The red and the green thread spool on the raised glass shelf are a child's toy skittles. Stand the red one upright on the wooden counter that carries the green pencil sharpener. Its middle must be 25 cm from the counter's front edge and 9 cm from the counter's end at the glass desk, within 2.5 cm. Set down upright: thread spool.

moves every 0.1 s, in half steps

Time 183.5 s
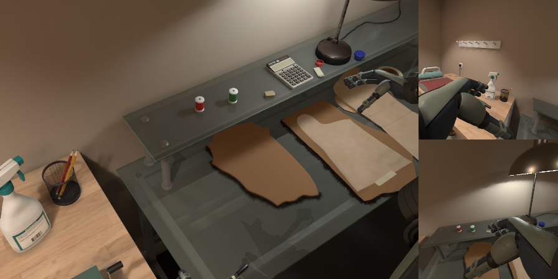C548 R592671441419558493490498599081t513490603i518589604m503590605r489590602e677686397 L507673325490546588598522499081t513510603i518411604m503411605r489410602e544630219

R501498499 L501500499
R489504506t500503501i500497501m500496500r500496500
R467514518t500507501i500493501m500493500r500493500
R443526531t500510501i500490501m500490500r500490500e482492535
R426534540t500511500i500489500m500489500r500490500
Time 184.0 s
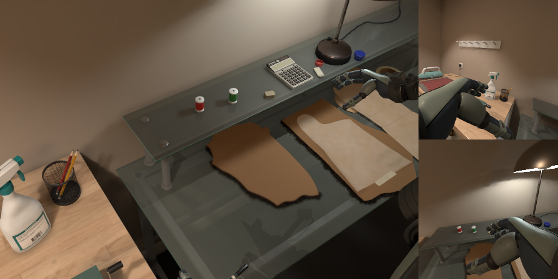C548 R584674446419558493490498599070t513498605i518580606m503581605r490581602e674685402 L507673325490546588598522499081t513510603i518411604m503411605r489410602e544630219

R415538542t500504501i500499500m500499500r500495500
R411538544t500516500i500492500m500496500r500495500 L501498499
R412540543501504499500t500502500i500498500r500498500
R414540541501512499500i500497500m500495500r500497500
R411540538501520499500t500502500i500498500
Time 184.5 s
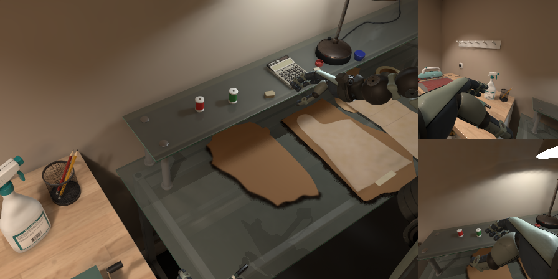C548 R560685458419558497495499600057t513505605i518574606m503575605r490575602e662682418 L507673325490546588598521499081t513510603i518411604m503411605r489410602e545630219

R411540538500526500500t501516499i500491500m500495500
R412540537500530500500t500501500i500500499m500499500
R412540537501532499500t500494500i500503500
R411542535501536499500t499490500i500505500
R414542535501538499500
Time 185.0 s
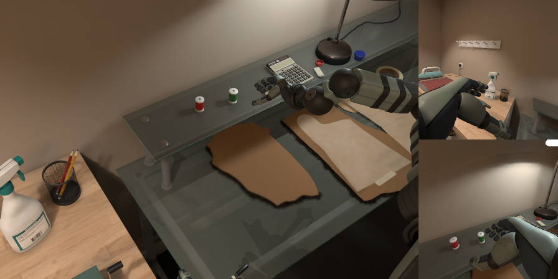C548 R536697469421559519523500597055t512506605i518574606m503573605r490574602e637672434 L507673325490546588598522499081t513510603i518411604m503411605r489410602e545630219

R414542535501536499500
R414544535501534499500
R419544535500532500500
R426542534500528500500
R439536530500522500500
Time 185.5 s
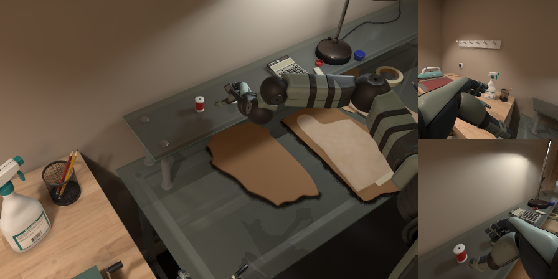C548 R514710479430560539549500587056t512505605i518574606m503573605r490574602e600667437 L507673325490546588598521499081t513510603i518411604m503411605r489410602e545630219

R452532525500516500500
R465524518500512500500
R476518513
R487510507500504500500
hold
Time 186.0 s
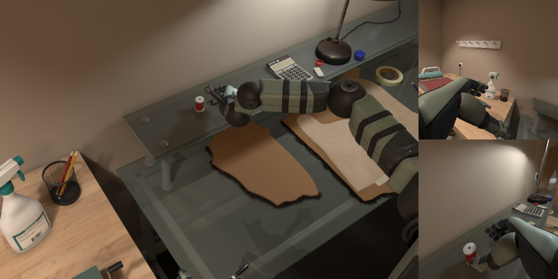C548 R507716484434560545556500583056t512505605i518574606m503573605r490574602e586668433 L507673325490546588598522499081t513510603i518411604m503411605r489410602e545629219

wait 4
R501496496
hold
hold
R503496497
hold
R500498497
R487506501
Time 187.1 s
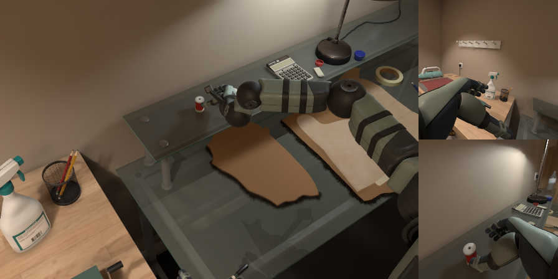C548 R507715484434560545556500583056t512505605i518574606m503573605r490574602e586668433 L507673325490546588598521499081t513510603i518411604m503411605r489410602e545630219

R476516507
R470522510
R470522510i500499500m500498500r500498500
R475518509t500503500i500496500m500495500r500495500
R482514510
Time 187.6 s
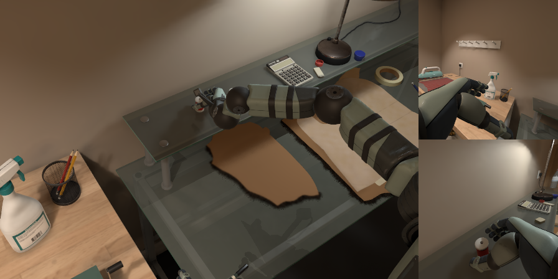C548 R499721486434561545556500583054t512505605i518572606m503572605r490572602e578670429 L507673325490546588598521499081t513510603i518411604m503411605r489410602e545630219

R487510507i500496500m500495500r500495500
R492504503t500503500i500495500m500495500r500495500
R497502500m500495500r500495500
Rt500503500i500495500m500495500r500495500
Rt500503500i500495500m500495500r500495500
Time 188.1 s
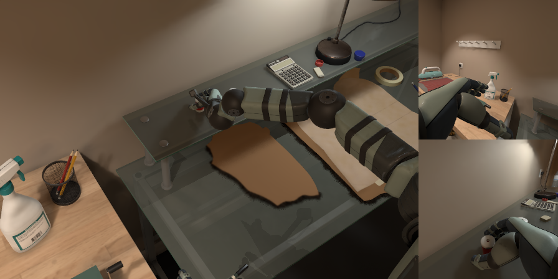C548 R497723488434560545556500583043t512509605i518566606m503564605r490565602e575671428 L507673325490546588598522499081t513510603i518411604m503411605r489410602e545629219

Rt500504500i500494500m500495500r500495500
Rt500504500i500494500m500495500r500495500
Rt500505500i500494500m500495500r500495500
Rt500505500i500494500m500495500r500495500
Rt500506500i500494500m500495500r500495500
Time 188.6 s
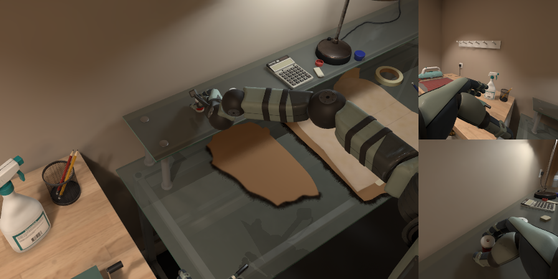C548 R497723488434560545556500583028t512516605i518557606m504556605r490557602e575671428 L507673325490546588598521499081t513510603i518411604m503411605r489410602e545629219

Rt500506500i500494500m500495500r500495500
Rt500506500i500494500m500495500r500495500
Rt500507500i500494500m500495500r500495500
Rt500507500i500493500m500494500r500495500
Rm500494500r500495500
